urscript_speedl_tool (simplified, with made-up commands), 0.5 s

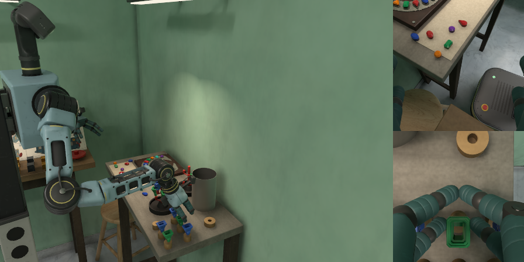R -25 671 910, 37 91 20, 49 0 -87, 0, tips 19 -7 131, 19 8 131, -19 19 131, -19 -20 131. L -548 584 1445, 68 59 -44, -51 -5 -86, 112, tips 19 66 131, 19 -66 131, -19 -66 131, -19 66 131. Base. Camera 741, 1 36 93, 100 -2 0

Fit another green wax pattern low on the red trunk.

right: speedl(in_tool([0.048, -0.009, -0.092, 0.00, 0.00, 0.00]), a=5)
right: rq_move(255)
right: set_thumb([0.000, 0.002, -0.001])
right: set_index([0.000, -0.002, 0.001])
right: set_middle([0.000, -0.002, -0.001])
right: set_ring([0.000, 0.002, 0.001])
left: speedl(in_tool([0.000, 0.000, 0.000, 0.00, 0.00, 0.00]), a=5)
left: rq_move(0)
left: set_thumb([0.000, 0.000, 0.000])
left: set_index([0.000, 0.000, 0.000])
left: set_middle([0.000, 0.000, 0.000])
left: set_ring([0.000, 0.000, 0.000])
set_base([0.000, 0.000, 0.000])
